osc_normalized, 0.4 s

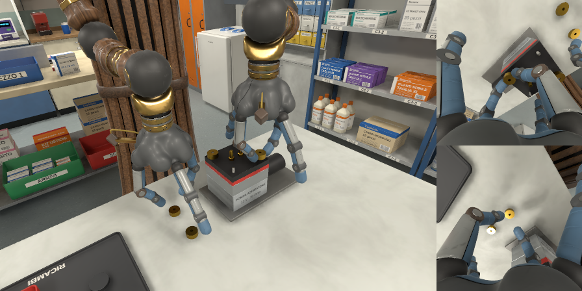R 561 67 61, 0 0 -100, -40 92 0, 35, tips 0 -28 179, 145 0 158, 0 27 178, -146 0 158. L 556 283 135, 0 0 -100, 40 -92 0, 20, tips 0 20 178, 117 0 177, 0 -20 177, -115 0 177. Camera 1040 97 472, -84 15 -52, 21 98 -5

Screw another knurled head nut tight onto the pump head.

[0.000, 0.000, 0.000, 0.000, 0.000, 0.000, 0.69, 0.000, 0.018, -0.007, 0.000, 0.000, 0.006, 0.000, -0.016, -0.006, 0.000, 0.000, 0.000, -0.001, 0.002, -0.012, 0.000, 0.000, 0.000, 0.94, 0.000, 0.039, 0.021, -0.006, 0.000, 0.000, -0.001, -0.048, 0.031, 0.000, 0.000, 0.000]
